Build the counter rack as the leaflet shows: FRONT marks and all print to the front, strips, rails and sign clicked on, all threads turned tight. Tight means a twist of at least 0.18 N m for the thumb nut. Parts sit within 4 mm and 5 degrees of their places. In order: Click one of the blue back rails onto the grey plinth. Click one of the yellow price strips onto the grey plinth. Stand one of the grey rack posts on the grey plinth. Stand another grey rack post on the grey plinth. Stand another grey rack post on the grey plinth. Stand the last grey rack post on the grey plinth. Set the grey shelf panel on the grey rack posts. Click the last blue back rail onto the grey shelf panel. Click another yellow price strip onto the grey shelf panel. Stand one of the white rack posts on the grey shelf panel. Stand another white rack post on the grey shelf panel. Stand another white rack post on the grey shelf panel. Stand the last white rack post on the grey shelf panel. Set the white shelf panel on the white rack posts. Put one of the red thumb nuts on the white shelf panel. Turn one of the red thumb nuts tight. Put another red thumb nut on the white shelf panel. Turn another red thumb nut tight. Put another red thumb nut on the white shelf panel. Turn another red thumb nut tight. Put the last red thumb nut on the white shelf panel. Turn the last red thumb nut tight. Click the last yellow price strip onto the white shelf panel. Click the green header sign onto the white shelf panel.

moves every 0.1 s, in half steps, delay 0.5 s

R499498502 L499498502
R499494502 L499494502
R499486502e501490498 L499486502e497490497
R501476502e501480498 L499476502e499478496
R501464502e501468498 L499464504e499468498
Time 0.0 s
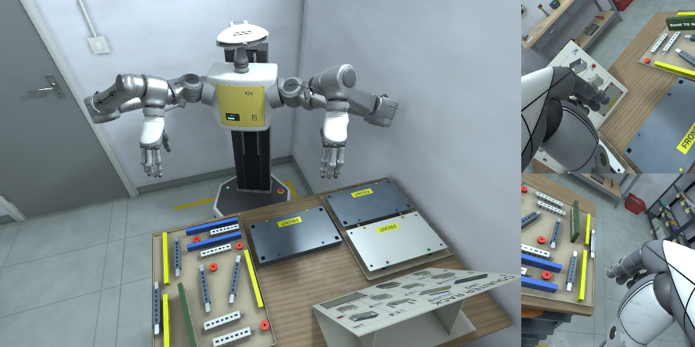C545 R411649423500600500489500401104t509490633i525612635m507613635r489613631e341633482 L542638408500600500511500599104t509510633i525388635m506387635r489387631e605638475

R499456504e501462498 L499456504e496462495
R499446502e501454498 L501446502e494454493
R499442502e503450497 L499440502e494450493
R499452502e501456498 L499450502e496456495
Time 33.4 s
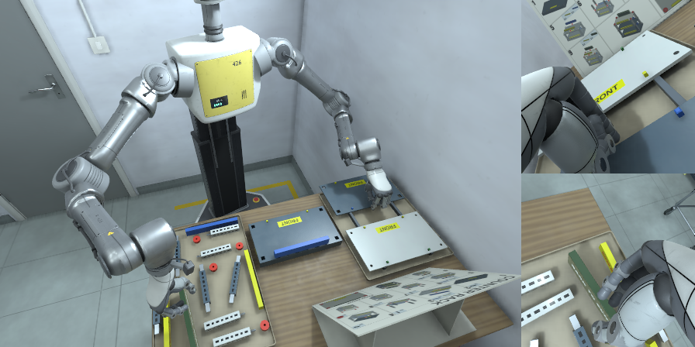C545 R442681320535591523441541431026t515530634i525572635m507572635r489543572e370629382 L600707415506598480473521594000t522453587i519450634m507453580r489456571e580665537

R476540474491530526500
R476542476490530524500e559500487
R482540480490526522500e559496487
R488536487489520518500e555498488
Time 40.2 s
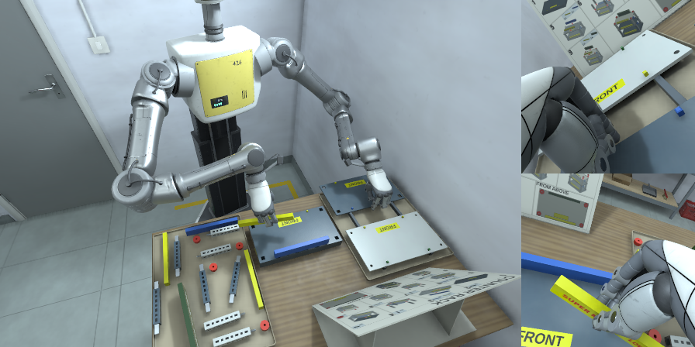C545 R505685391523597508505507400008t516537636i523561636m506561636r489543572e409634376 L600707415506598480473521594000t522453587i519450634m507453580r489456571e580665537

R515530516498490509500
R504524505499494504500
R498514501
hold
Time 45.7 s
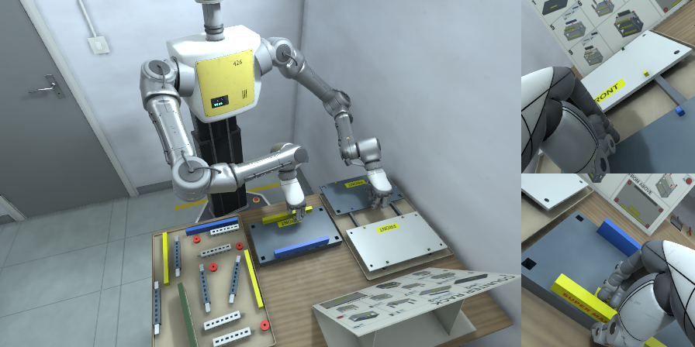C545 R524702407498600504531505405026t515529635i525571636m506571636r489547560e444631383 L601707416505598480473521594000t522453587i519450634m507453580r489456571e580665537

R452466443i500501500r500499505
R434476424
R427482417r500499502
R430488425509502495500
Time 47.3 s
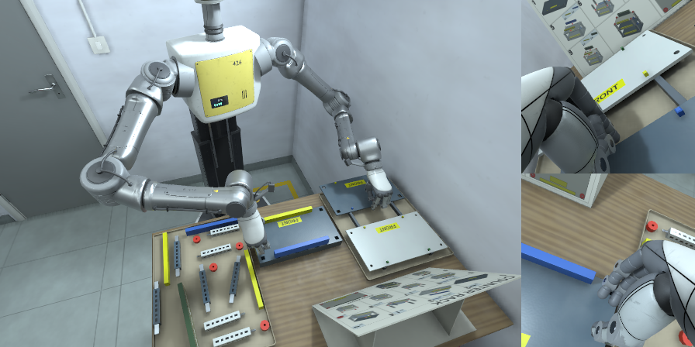C545 R492691373515590541515539409028t515529635i526573635m507573636r489544571e396621373 L600707415505598480473521594000t522453587i519450634m507453580r489456571e580665537

R447502470503536518500
R450502473499534519500
R453502476495534518500
R456502478491534519500
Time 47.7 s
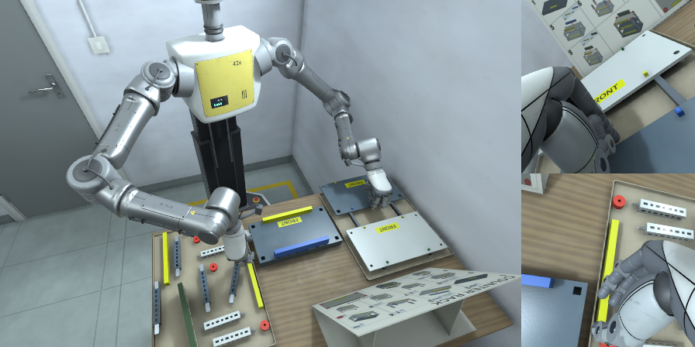C545 R481690364521583552494554416028t515529635i526573635m507573636r489544571e387621374 L600707415505598480473521594000t522453587i519450634m507453580r489456571e580665537

R459502481489532518500
R460502485486532517500
R462504484484532517500
R462506486482532518500
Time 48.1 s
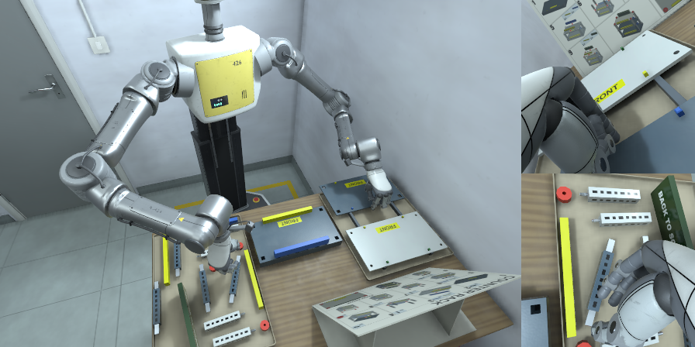C545 R471691357524585548466553423028t515529635i526573635m507573636r489544571e384618374 L600707415506598480473521594000t522453587i519450634m507453580r489456571e580665537

R465506487482532516500
R467508489479530515500
R466510491479530513500
R469512493479530513500
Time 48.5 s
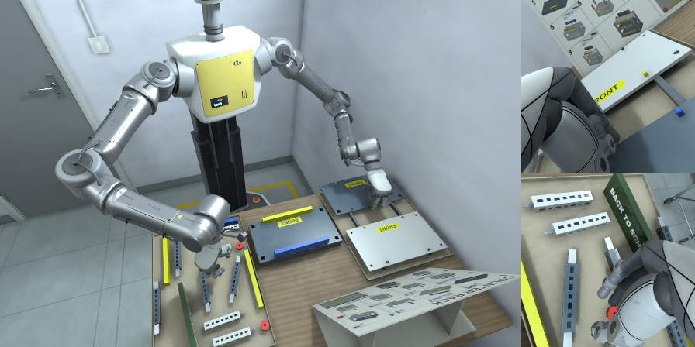C545 R462692352523591534442541430028t515529635i526573635m507573636r489544571e383615374 L600707415506598480473521594000t522453587i519450634m507453580r489456571e580665537

R469514493477530513500
R473518493476530511500
R475522495476528511500
R480524497478526509500
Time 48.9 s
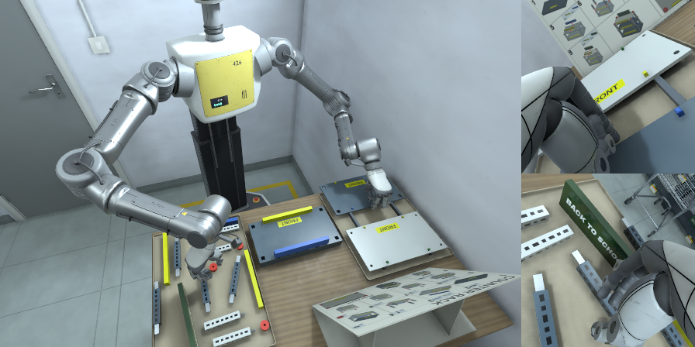C545 R455694348519597517423525441028t515529635i526573635m507573636r489544571e384615374 L600707415506598480473521594000t522453587i519450634m507453580r489456571e580665537

R488524502479522508500
R492522502485516505500
R497518503490510503500
R499510502
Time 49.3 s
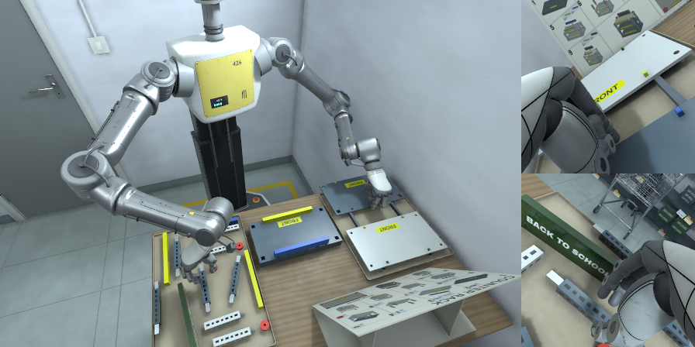C545 R448698345513599497410510457028t515529635i526573635m507573636r489544571e386617374 L600707415506598480473521594000t522453587i519450634m507453580r489456571e580665537

hold
hold
R499498502
hold
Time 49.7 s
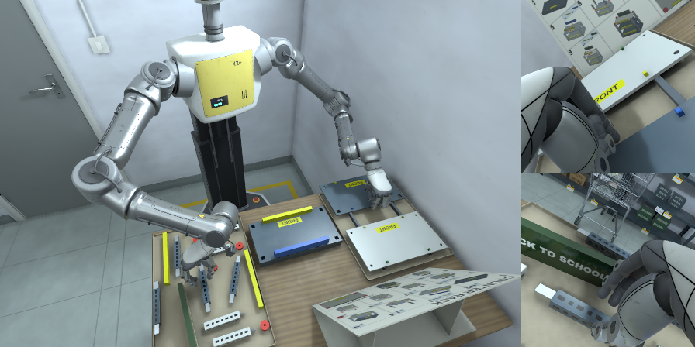C545 R446703345507598483405501469028t515529635i526573635m507573636r489544571e389621374 L600707415506598480473521594000t522453587i519450634m507453580r489456571e580665537

hold
R499500502
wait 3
R501506502
R501514502
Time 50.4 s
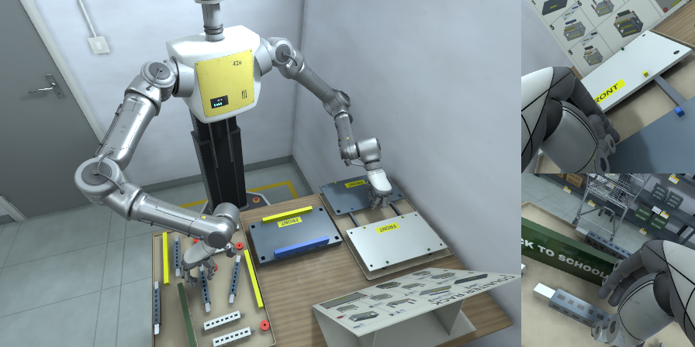C545 R446704345506598482405500470028t515529635i526573635m507573636r489544571e390622374 L600707415506598480473521594000t522453587i519450634m507453580r489456571e580665537

R501518502
R500516500
R498514501
R498512501
R499506502
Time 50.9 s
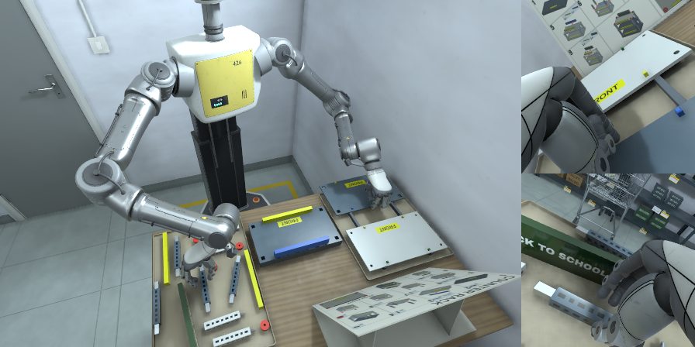C545 R446705345506598482405500470028t515529635i526573635m507573636r489544571e391623374 L600707415506598480473521594000t522453587i519450634m507453580r489456571e580665537

hold
hold
hold
Rt503516499i500492500m500491500
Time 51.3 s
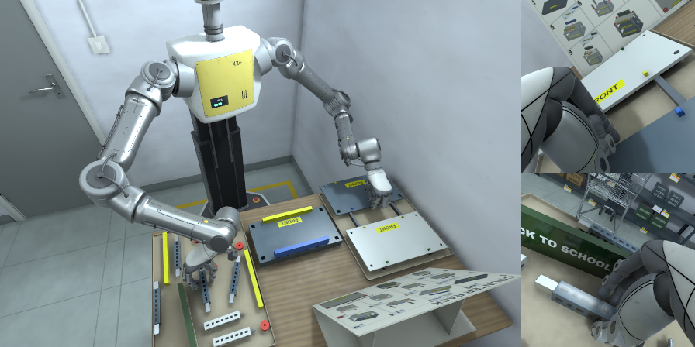C545 R446709345506598482405500470028t515529635i526573635m507573636r489544571e392625374 L600707415506598480473521594000t522453587i519450634m507453580r489456571e580665537

hold
Ri500493500m500490499
Rt503514498i499493500m499489498
Rt504521495i500493500m499488497
Rt505528491i500492500
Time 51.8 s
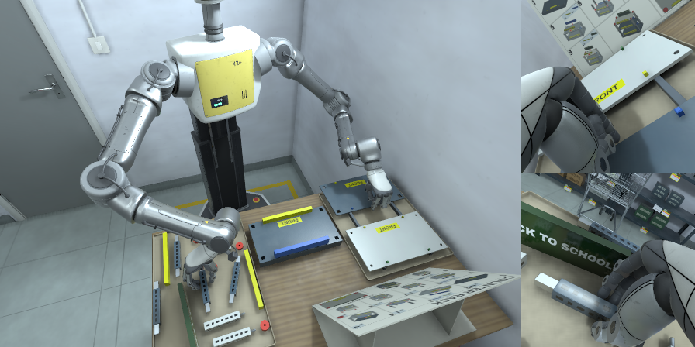C545 R446709345506598482405500470028t515529635i526573635m507573636r489544571e392625375 L600707415506598480473521594000t522453587i519450634m507453580r489456571e580665537

Ri499489498
hold
hold
R498488501
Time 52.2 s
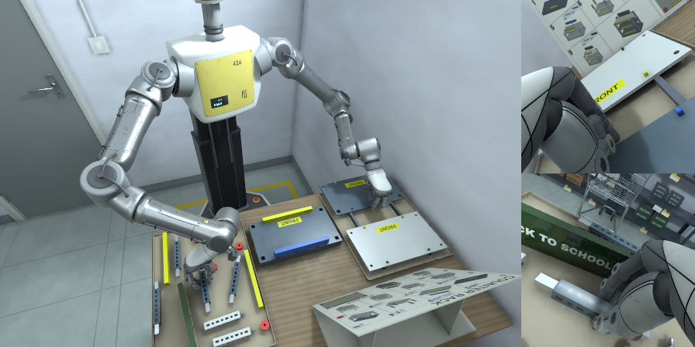C545 R446709345506598482405500470015t516536636i526568637m507568638r489544571e392625375 L600707415506598480473521594000t522453587i519450634m507453580r489456571e580665537

R498474501499500498500
R498464501501502489500
R499462502502502479500
R504458505504502470500
R509454508504502463500
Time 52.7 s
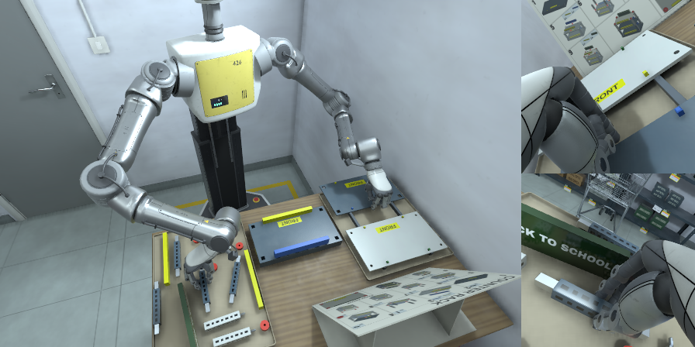C545 R446709345506598481405500470015t516538636i528568638m507568638r489544571e392625375 L600707415505598480473521594000t522453587i519450634m507453580r489456571e580665537

R513454509505502461500
R515456510507502460500
R518460511507502460500
R520462511507502460500
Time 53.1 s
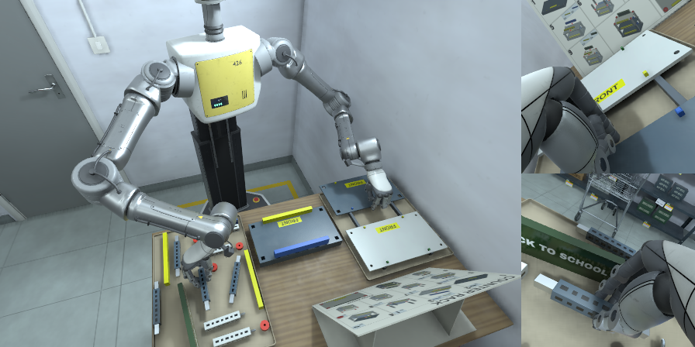C545 R447703345513598482405507471015t516538636i528568638m507569639r489544571e387621375 L600707415505598480473521594000t522453587i519450634m507453580r489456571e580665537

R520464511507502460500
R522466512509502460500
R525468513509504460500
R525470513509504462500
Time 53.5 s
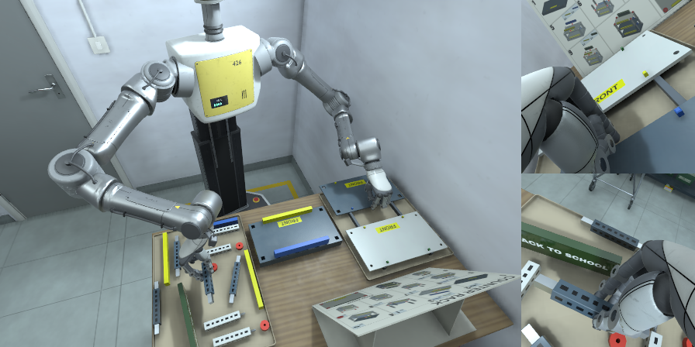C545 R451694346538591485409533473015t516538636i528568638m507569639r489544571e375617377 L600707415506598480473521594000t522453587i519450634m507453580r489456571e580665537

R527470513511504461500
R527472513511504461500
R529474512511504461500
R529476514511506461500
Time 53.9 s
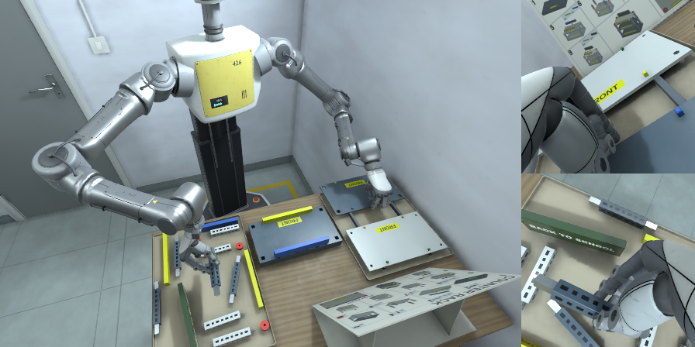C545 R456686349562578489422558477014t516538636i528568638m507569639r489544571e365615381 L600707415505598480473521594000t522453587i519450634m507453580r489456571e580665537

R529478514513506461500
R530478516514506462500e487538519
R532480516516506464500
R534480517516506464500
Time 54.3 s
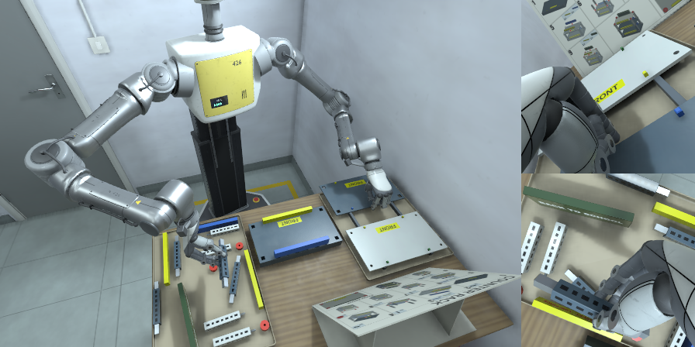C545 R463679351580559491440579485014t516538636i528568638m507569639r489544571e358616385 L600707415505598480473521594000t522453587i519450634m507453580r489456571e580665537

R536480514518506463500
R534482517518506463500
R537482518519506465500
R537482518519506467500
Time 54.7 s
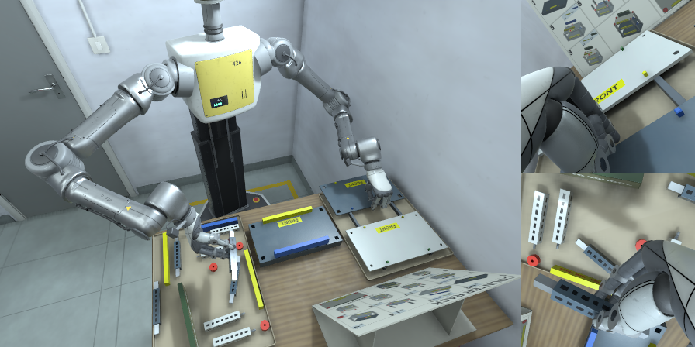C545 R470673354593536492463593495014t516538636i528569638m507569639r489544571e354621389 L600707415506598480473521594000t522453587i519450634m507453580r489456571e580665537

R539482518522508468500
R539484518522508468500
R539484520522508468500
R540486522524508470500
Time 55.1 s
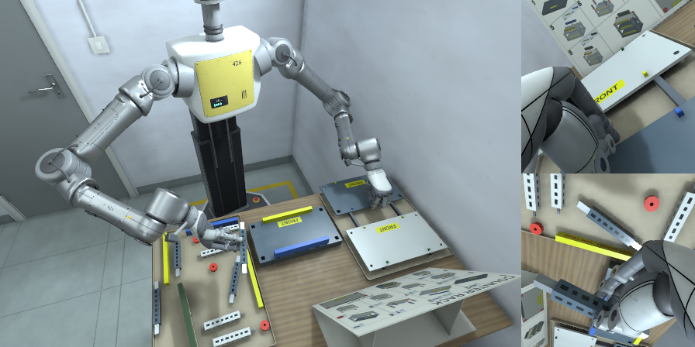C545 R478669357599513491488599509014t516538636i528569638m507569639r489544571e353630393 L600707415506598480473521594000t522453587i519450634m507453580r489456571e580665537

R544484520527510471500
R544486522527510473500
R544486522527510473500
R544488522528510475500
